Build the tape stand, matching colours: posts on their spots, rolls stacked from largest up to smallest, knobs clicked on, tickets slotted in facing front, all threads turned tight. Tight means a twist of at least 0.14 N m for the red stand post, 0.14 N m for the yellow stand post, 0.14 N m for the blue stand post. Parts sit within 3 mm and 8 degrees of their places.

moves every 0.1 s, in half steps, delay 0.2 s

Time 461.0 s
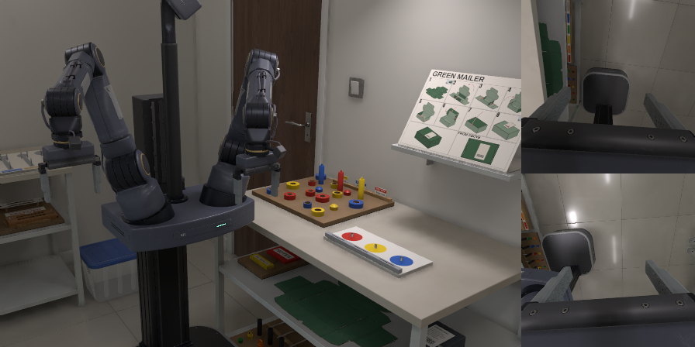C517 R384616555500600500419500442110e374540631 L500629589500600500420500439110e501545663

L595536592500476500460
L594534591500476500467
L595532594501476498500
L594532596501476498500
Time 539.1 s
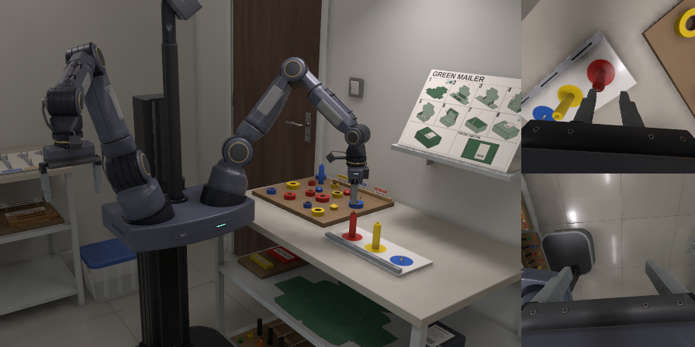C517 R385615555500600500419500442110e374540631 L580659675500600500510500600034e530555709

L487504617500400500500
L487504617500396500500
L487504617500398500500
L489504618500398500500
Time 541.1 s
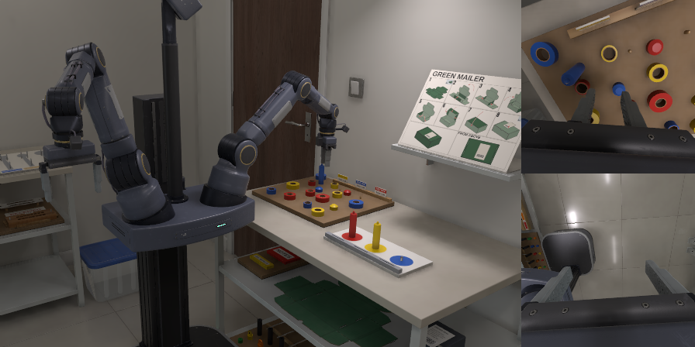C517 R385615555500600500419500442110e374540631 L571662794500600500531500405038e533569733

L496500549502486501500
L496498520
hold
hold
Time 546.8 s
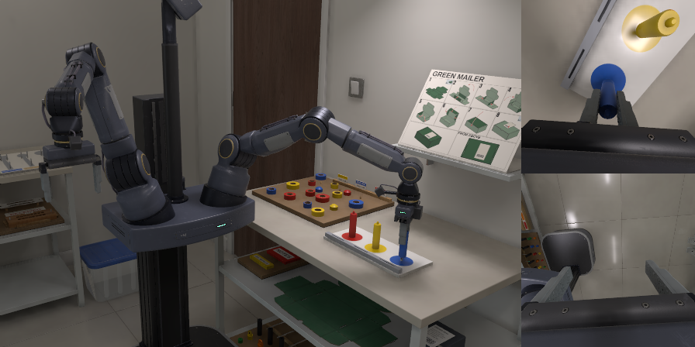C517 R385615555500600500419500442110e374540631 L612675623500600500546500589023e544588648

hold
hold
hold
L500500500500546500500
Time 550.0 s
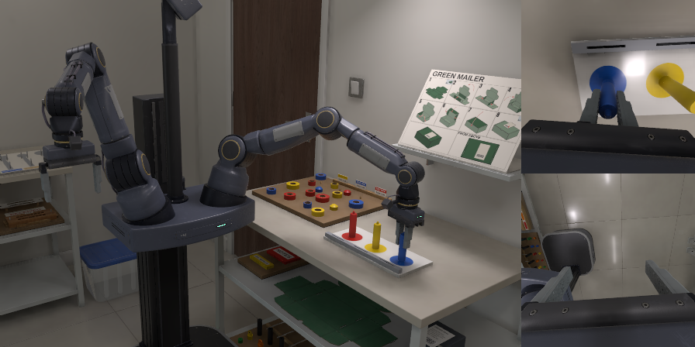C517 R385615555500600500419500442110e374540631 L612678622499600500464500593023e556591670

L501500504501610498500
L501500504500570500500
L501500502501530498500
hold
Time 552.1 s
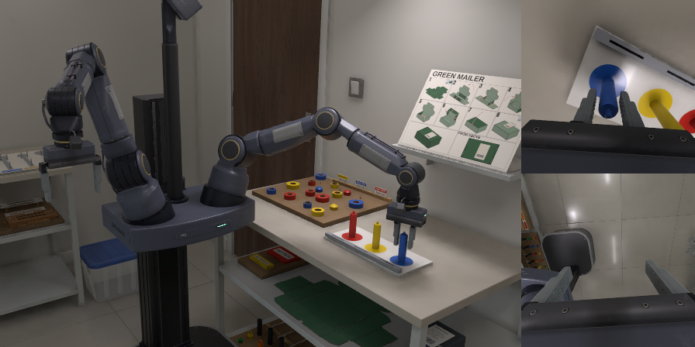C517 R385615555500600500419500442110e374540631 L612678623500600500412500548034e555591668

L498498501500380500500
L498498501501382498500
L499498502501382498500
L498498501500384500500
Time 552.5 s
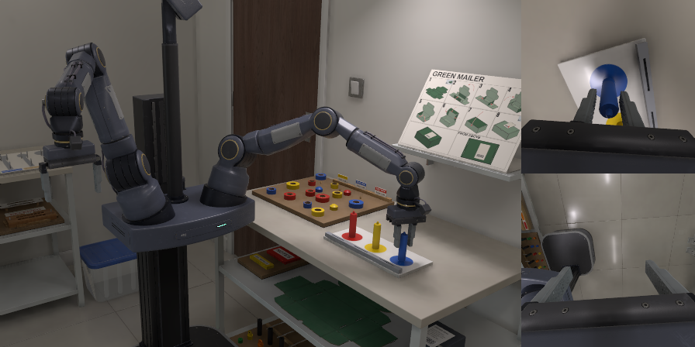C517 R385615555500600500419500442110e374540631 L612678623500600500406500466034e553589664

L498498501500382500500
L498498501500382500500
L498498501501382498500
L498498501499380498500
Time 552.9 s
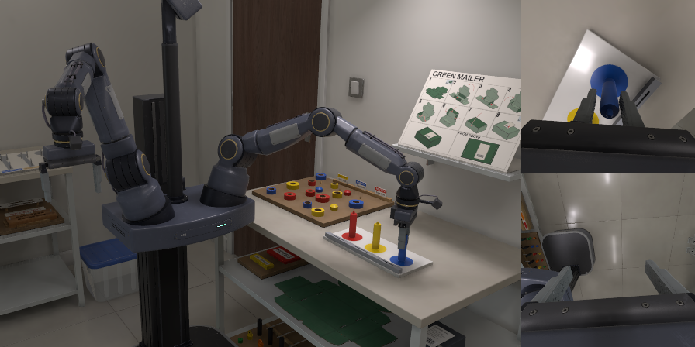C517 R385615555500600500419500442110e374540631 L612678623500600500472500404034e551588660

L498500499498382499500
L500498500498380499500
L498498501500382500500
L498498501500384500500
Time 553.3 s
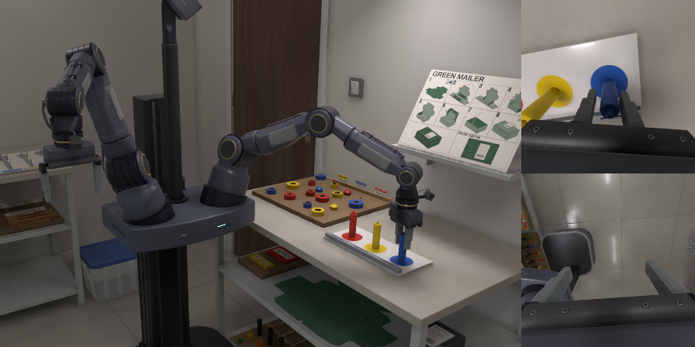C517 R385615555500600500419500442110e374540631 L612678623500600500543500410034e549587657

L498500501500382500500
L500498500500382500500
L500498500501384498500
L498498501501382498500
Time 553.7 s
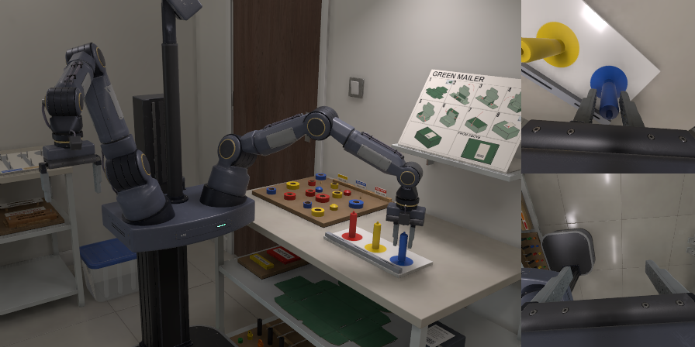C517 R385615555500600500419500442110e374540631 L612679623500600500596500473034e547588653

L498500501500380500500
L499498502500380500500
L500498500500390500500
L498498499500430500500
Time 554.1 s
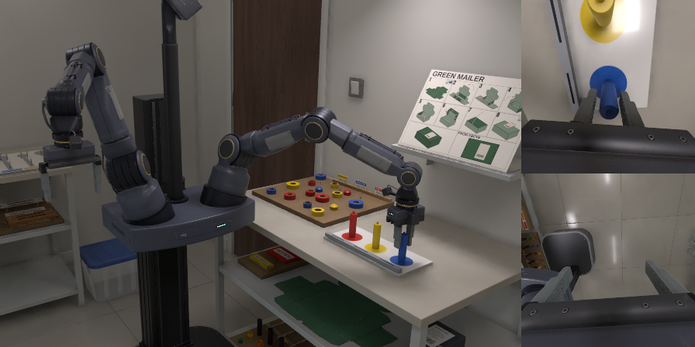C517 R385615555500600500419500442110e374540631 L612678623500600500585500553034e545588649

L498498501500470500500
hold
L499498502501500498485
hold
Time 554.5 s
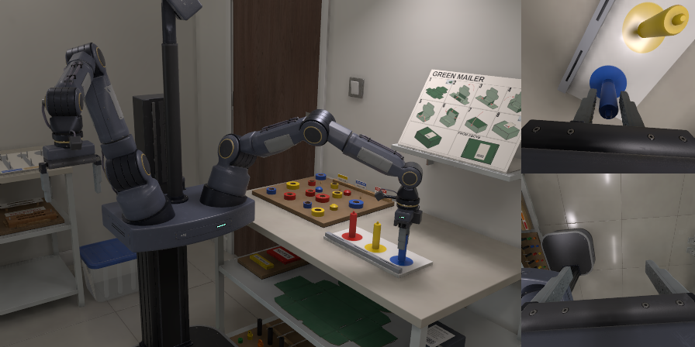C517 R385615555500600500419500442110e374540631 L612678623499600500546500589034e544590647

hold
hold
hold
hold
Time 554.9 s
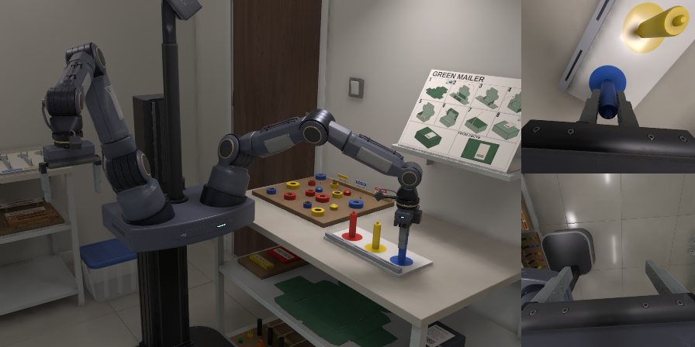C517 R385615555500600500419500442110e374540631 L612678623500600501546499589023e544589647

L498498501500508500494
L498498501500548500500
L498498501499590502500
L498498501499612502500
L498498501499616502500
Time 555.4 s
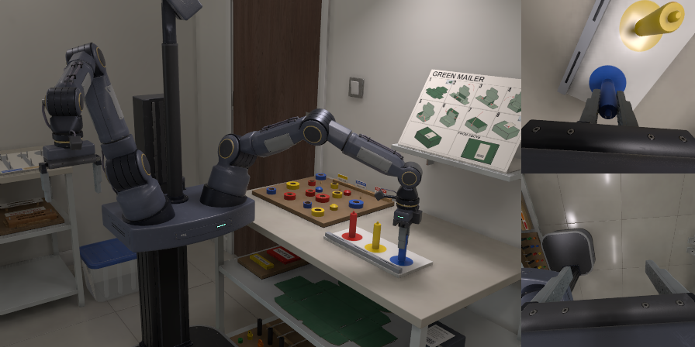C517 R385615555500600500419500442110e374540631 L612678623500600500557499582023e544589647

L498498501499618502500
L498498501499618502500
L497498503500618500500
L497498503500618500500
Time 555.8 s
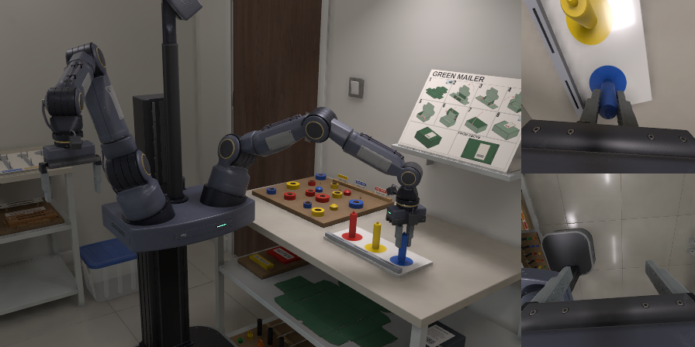C517 R385615555500600500419500442110e374540631 L612678623500600500599500515023e546588651

L497498503501618502500
L497498503502618501500
L497498503500620500500
L497498503501616502500
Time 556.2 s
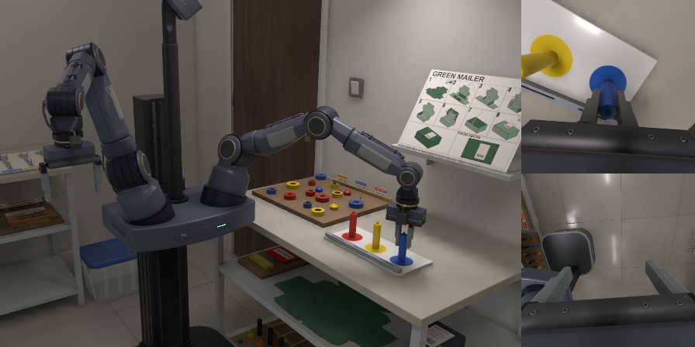C517 R385615555500600500419500442110e374540631 L612678623500600500578500437023e548587655

L497498503502616501500
L497498503500618500500
L497498503501620502500
L499498504502618501500
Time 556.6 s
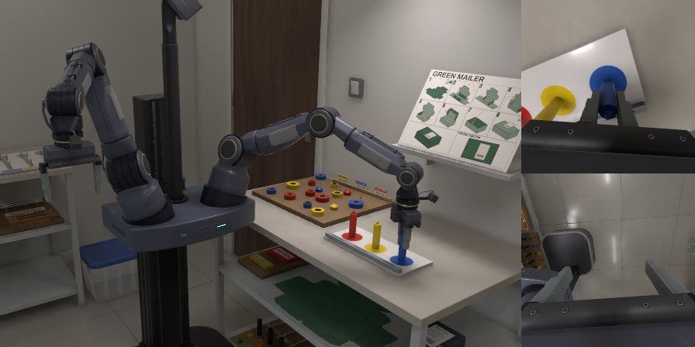C517 R385615555500600500419500442110e374540631 L612679623501600500505500400023e550587659

L499498504502618501500
L499498504502618501500
L499500504502618501500
L499500504502618501500
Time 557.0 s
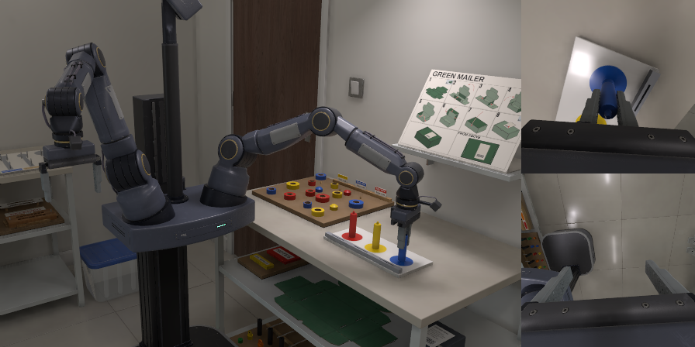C517 R385615555500600500419500442110e374540631 L612679622500600499429500430023e552588662

L499498504502618501500
L499498504502618501500e511512520
L499498504502618501500
L499498504500618500500
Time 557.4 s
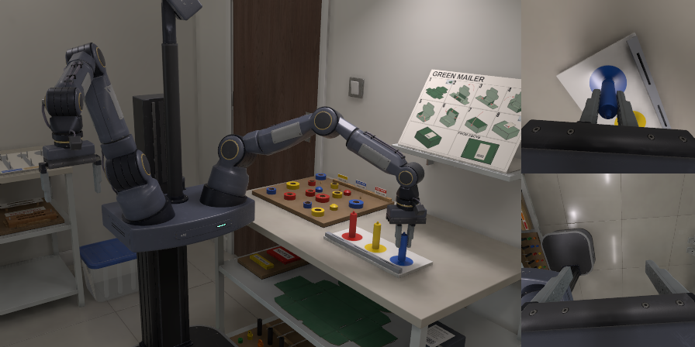C517 R385615555500600500419500442110e374540631 L612679622500600499400500506023e554590666

L499500504500616500500
L499500504502616501500
L499500504500618500500
L499500504500620500500
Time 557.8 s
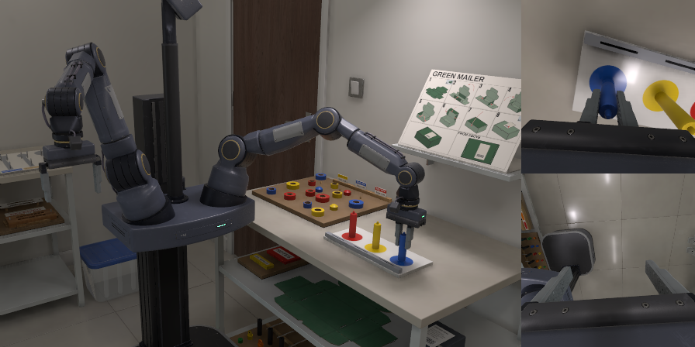C517 R385615555500600500419500442110e374540631 L612679622500600499438500578023e556592670

L499500504500620500500
L499500504500610500500
L499500502500570500500
L499498502500530500500
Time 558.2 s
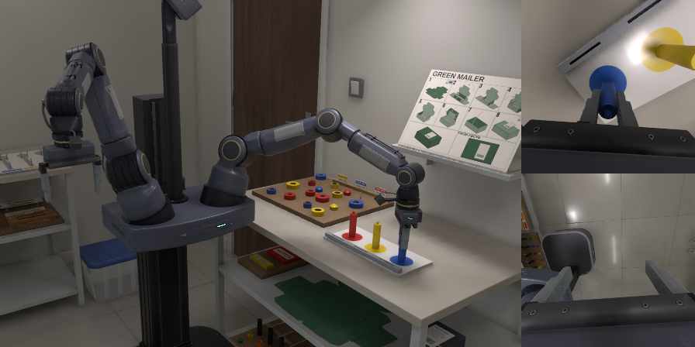C517 R385615555500600500419500442110e374540631 L612679623500600500516500599023e558593672

hold
hold
L499498502500498500511
hold
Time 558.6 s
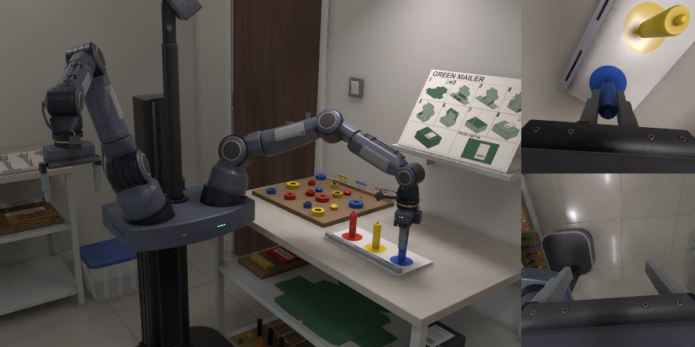C517 R385615555500600500419500442110e374540631 L612679623500600500547500588023e558594673

hold
hold
hold
hold
L498500499500492500500
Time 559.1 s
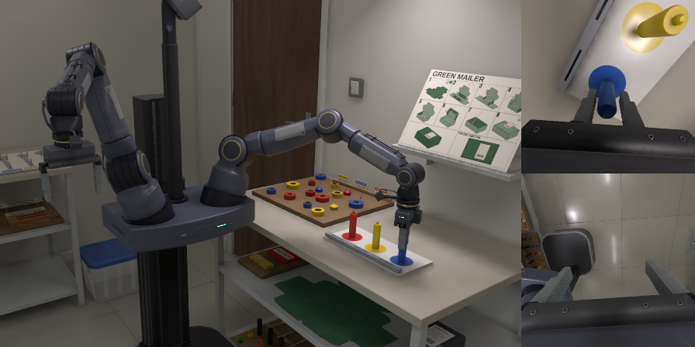C517 R385615555500600500419500442110e374540631 L612679623500600500546500589034e558594673

L498500501501454498500
L498498501501412498500
L498496499500386500500
L500498500500382500500
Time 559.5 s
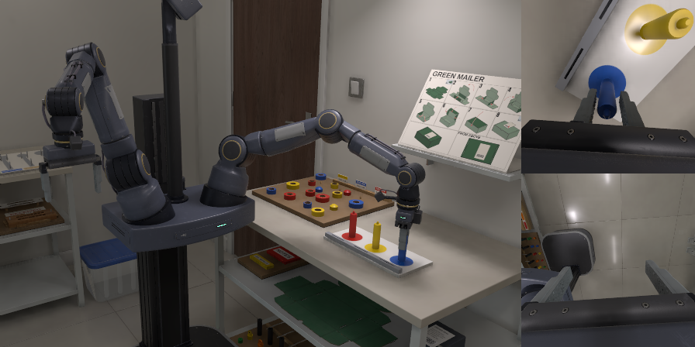C517 R385615555500600500419500442110e374540631 L612679623500600500536500593034e558594673

L499500502500382500500
L498498501500382500500
L498498501500380500500
L498498501501382498500
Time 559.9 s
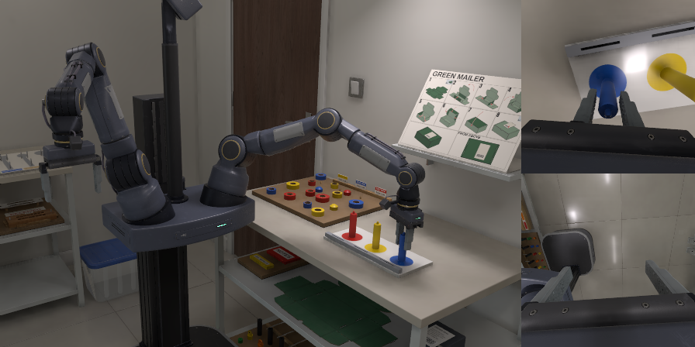C517 R385615555500600500419500442110e374540631 L612679623500600500457500590034e556592670

L499498502501380498500
L499496502500380500500
L499496502500384500500
L498498501500382500500
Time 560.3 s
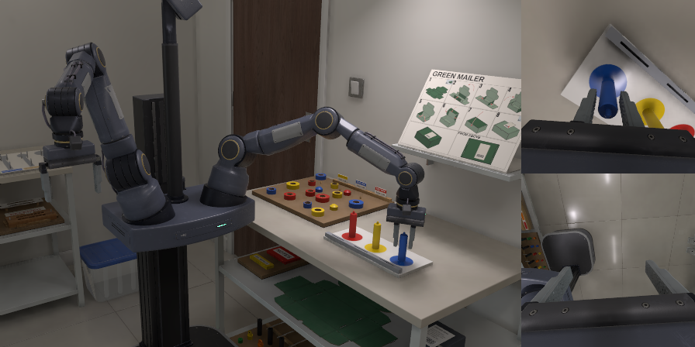C517 R385615555500600500419500442110e374540631 L612679623500600500404500527034e555590666

L498498501500382500500
L498498501500382500500
L498498501500382500500
L498500501501384498500e495498488
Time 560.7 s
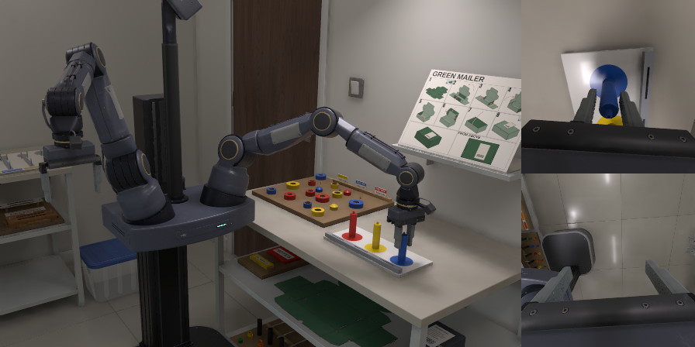C517 R385615555500600500419500442110e374540631 L612679623500600500415500447034e553589663

L498498501501382498500
L498498501500382500500
L498498501498380499500
L498498499498380499500
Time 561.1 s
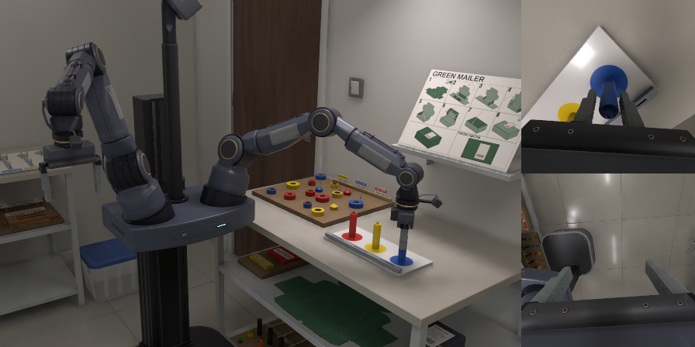C517 R385615555500600500419500442110e374540631 L612679623500600500482500402034e551588660

L499498502501382498500
L499498502500384500500
L498500501500382500500
L498498499500384500500
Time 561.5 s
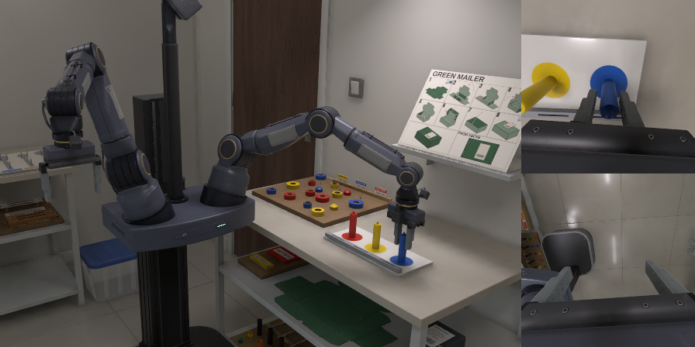C517 R385615555500600500419500442110e374540631 L612679623500600500562500421034e549587657

L498498499501382498500
L499498502501382498500
L498498501500382500500
L498498499500382500500
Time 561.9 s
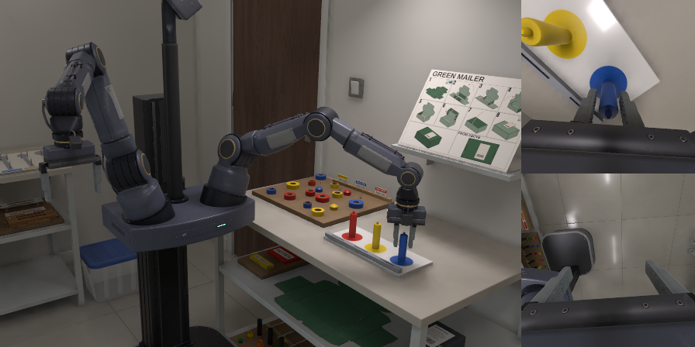C517 R385615555500600500419500442110e374540631 L612679623500600500600500493034e547588653

L498498499500382500500
L499498502501388498500
L499498502501426498500
L498500501500470500500
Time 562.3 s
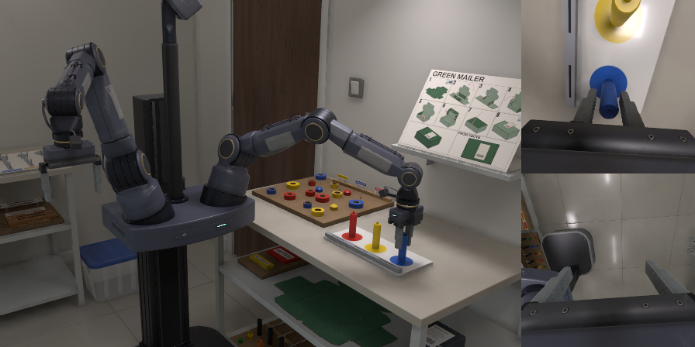C517 R385615555500600500419500442110e374540631 L612679623500600500573500569034e545589649

hold
L499498502500500500485
hold
hold
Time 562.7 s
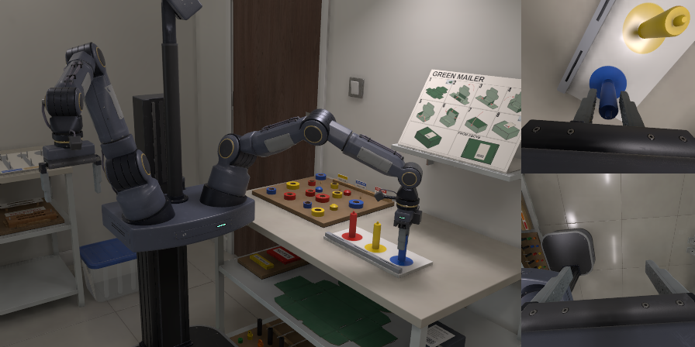C517 R385615555500600500419500442110e374540631 L612679623500600500546500589034e544589647

hold
hold
hold
L498500501500508500500
L498500501500546500494
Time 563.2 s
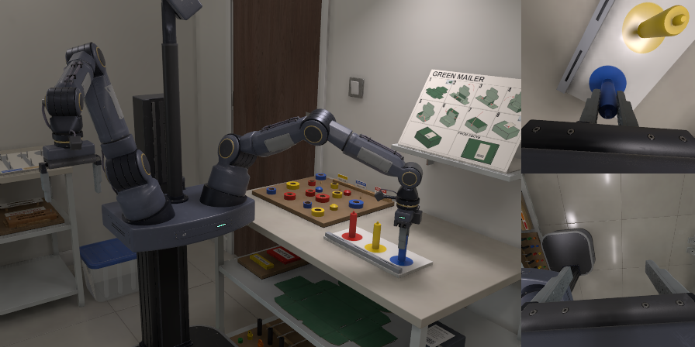C517 R385615555500600500419500442110e374540631 L612679623500600500546500589023e544589647

L498500501500590500500
L498500501500612500500
L498500501500616500500
L498500501499618502500
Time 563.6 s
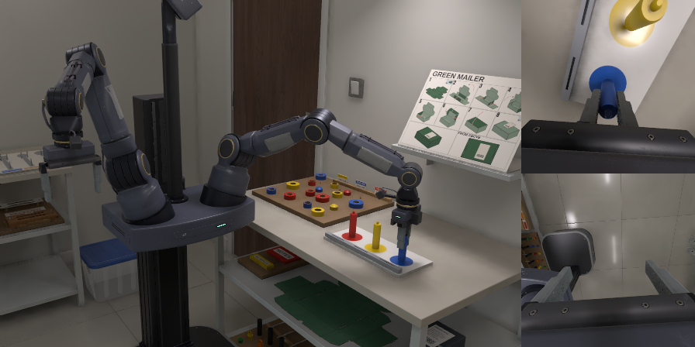C517 R385615555500600500419500442110e374540631 L612679623500600501572500570023e545589649

L498500501499618502500
L498500501499616502500
L497500503499620502500
L497500503499618502500
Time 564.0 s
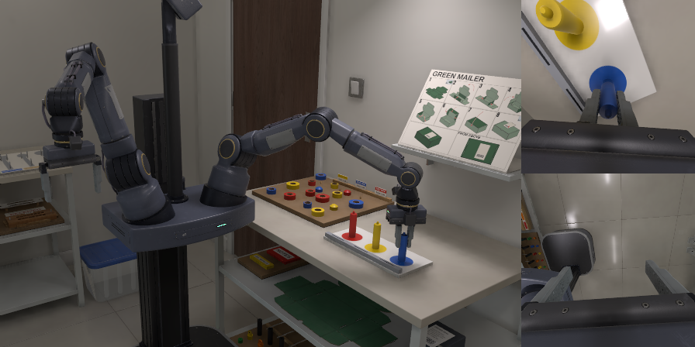C517 R385615555500600500419500442110e374540631 L612679623500600500600500495023e547588652

L497500503499618502500
L497500503501618502500
L497500503502616501500
L497500503501616502500
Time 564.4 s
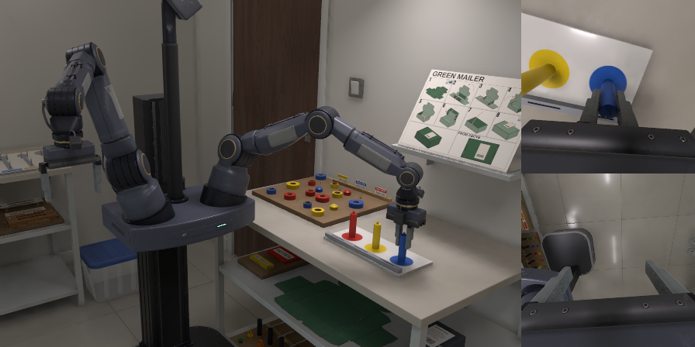C517 R385615555500600500419500442110e374540631 L612679623501600500562499422023e549587656

L497500503501618502500
L497500503502618501500
L499500504502618501500
L499500504501618502500
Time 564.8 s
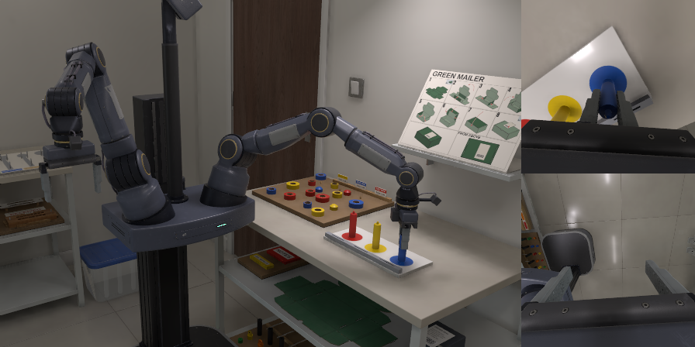C517 R385615555500600500419500442110e374540631 L612679623501600499484500401023e551588660

L499500504502618501500
L499500504502620501500
L499500504502618501500
L499500504502618501500
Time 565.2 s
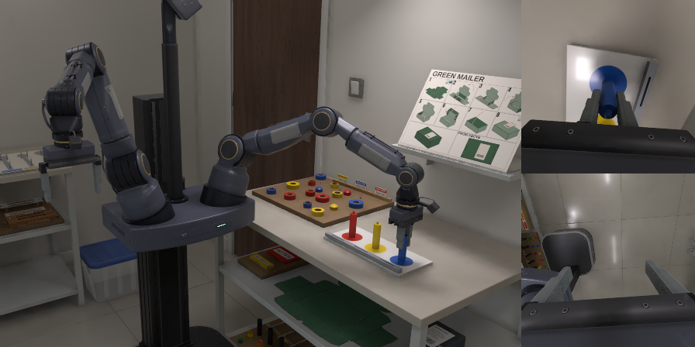C517 R385615555500600500419500442110e374540631 L612679622500600499416500446023e553589664

L499500504502620501500
L499500504502616501500
L499500504502618501500
L499500504500616500500
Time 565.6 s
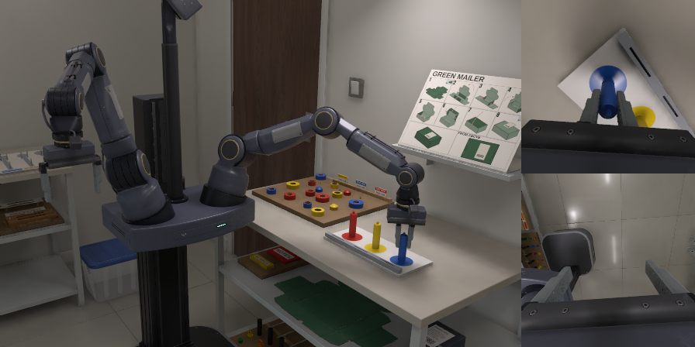C517 R385615555500600500419500442110e374540631 L612679622500600499404500526023e555590667

L499500504500618500500
L499500504502616499500
L499500504500618500500
L499500504500618500500
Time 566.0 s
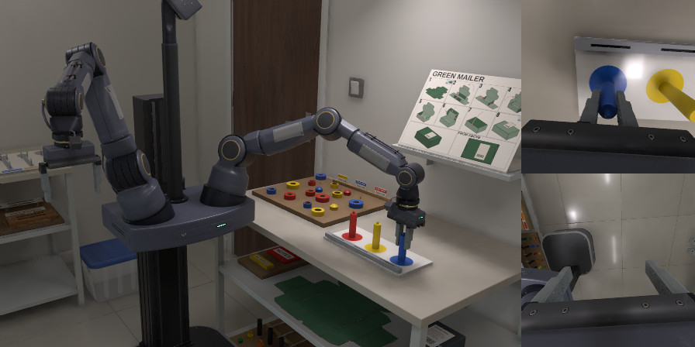C517 R385615555500600500419500442110e374540631 L612679622500600500455500589023e556592670

L499500502500612500500
L499500502500572500500
hold
hold
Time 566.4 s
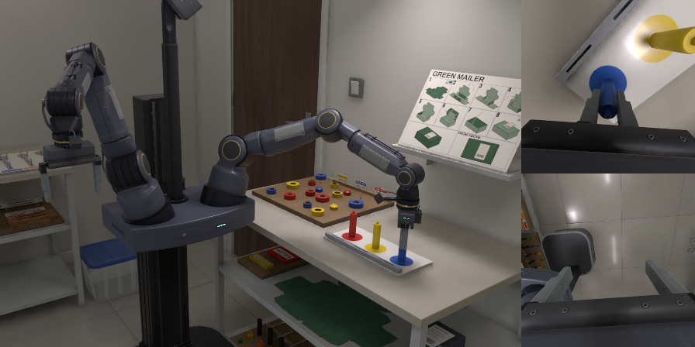C517 R385615555500600500419500442110e374540631 L612679623500600500534500594023e558594672

L499500502500500500500
hold
hold
L499500502500500500511
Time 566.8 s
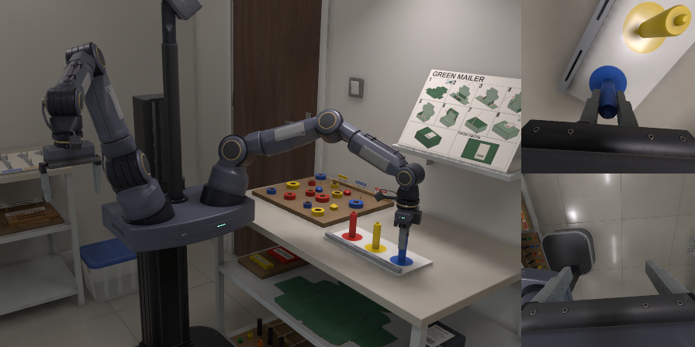C517 R385615555500600500419500442110e374540631 L612679623500600500547500589023e558594673

hold
hold
hold
L498496499500490500500
L498496499501452498500
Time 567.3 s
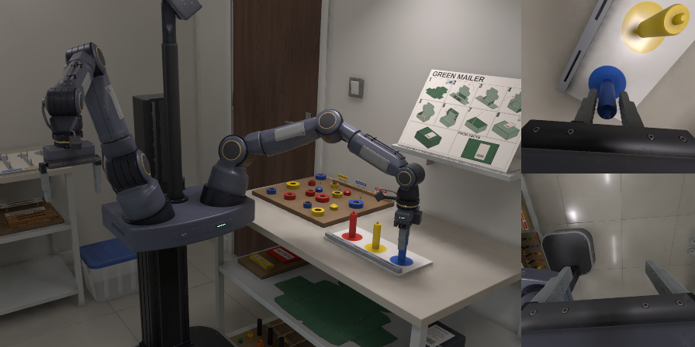C517 R385615555500600500419500442110e374540631 L612679623500600500547500588034e558594673

L498496499501410498500e498496493
L498498501500386500500
L499500502500382500500
L499498502500382500500
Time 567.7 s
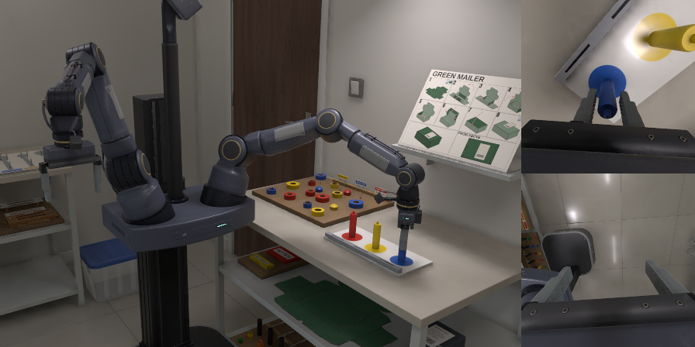C517 R385615555500600500419500442110e374540631 L612679623500600500517500599034e557593672

L498496499500384500500
L498498501500382500500
L498500501501380498500
L498498501501382498500
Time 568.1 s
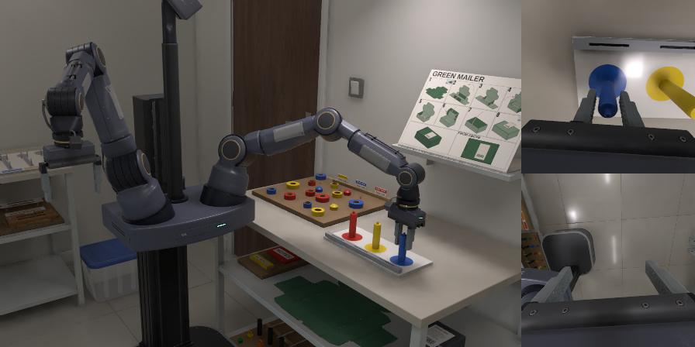C517 R385615555500600500419500442110e374540631 L612679623499600500439500579034e556592669

L498498501500382500500
L500498500498382499500
L499498502500382500500
L498498501500380500500
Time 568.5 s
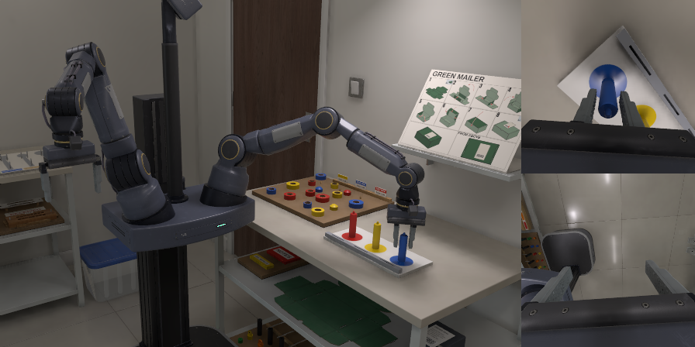C517 R385615555500600500419500442110e374540631 L612679623500600500400500507034e555590666

L498498501500382500500
L498498501500382500500
L498498501500382500500
L498498501501380498500
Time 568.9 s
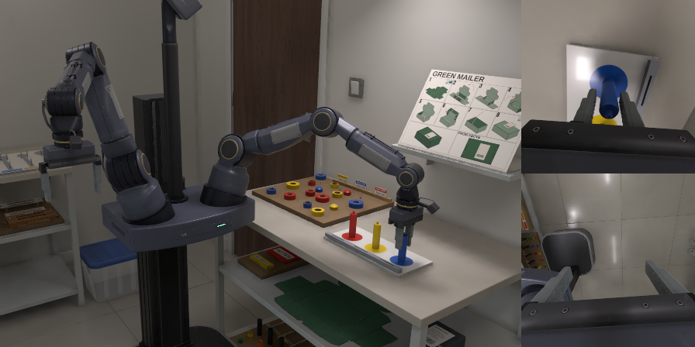C517 R385615555500600500419500442110e374540631 L612679623500600500428500431034e553589663

L498498501501382498500
L499498502500382500500
L498498501500382500500
L498498499500380500500
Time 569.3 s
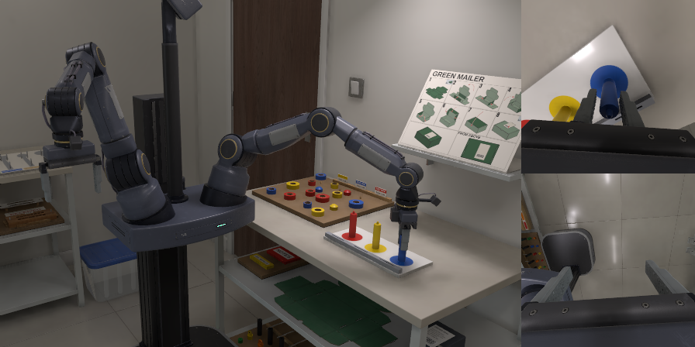C517 R385615555500600500419500442110e374540631 L612679623500600500503500400034e551588659

L498498499501380498500
L499498502501382498500
L498498501498384499500
L498498501498382499500
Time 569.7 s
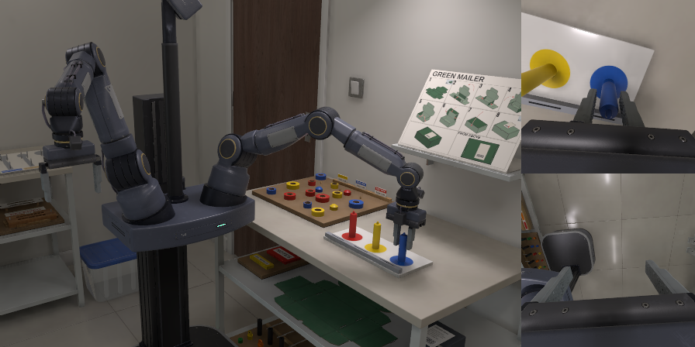C517 R385615555500600500419500442110e374540631 L612679623500600500577500436034e549588655

L498498499500384500500
L498498499500380500500
L499500502501380498500
L499498502501380498500
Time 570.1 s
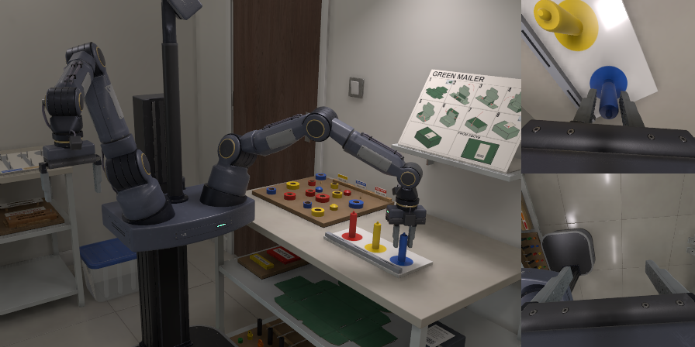C517 R385615555500600500419500442110e374540631 L612679623500600500599500513034e546588651

L498498501500392500500
L498498499500430500500
hold
L499498502500496500500
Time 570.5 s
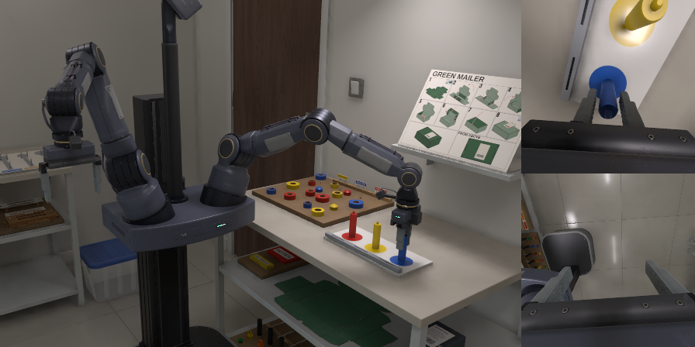C517 R385615555500600500419500442110e374540631 L612679623500600500557500582034e544589647

L499498502500500500485
hold
hold
hold
hold
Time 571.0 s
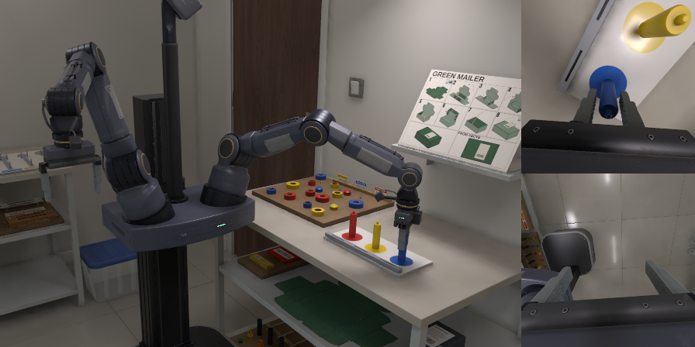C517 R385615555500600500419500442110e374540631 L612679623500600500546500589034e544590647

hold
L498498501500508500500
L498498501500544500494
L498498501500584500500
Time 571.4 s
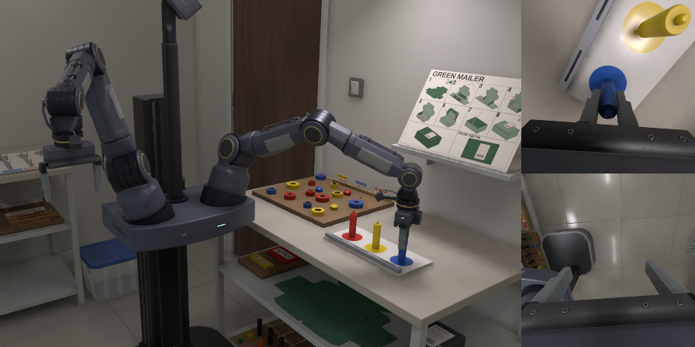C517 R385615555500600500419500442110e374540631 L612679623500600500546500589023e544590647

L498498501500606500500
L498498501500612500500
L498498501499612502500
L498498501499610502500
